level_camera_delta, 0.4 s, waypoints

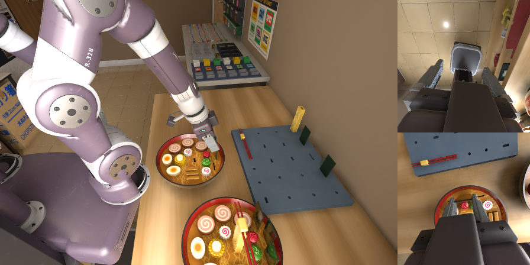R 34 457 459, 36 93 4, 9 1 -100, 39. L -441 490 598, 0 100 0, 99 0 -10, 94. Base. Camera 594, -2 67 75, 100 3 0

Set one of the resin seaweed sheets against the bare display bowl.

R500507500500500500490 L500500500 B500500500
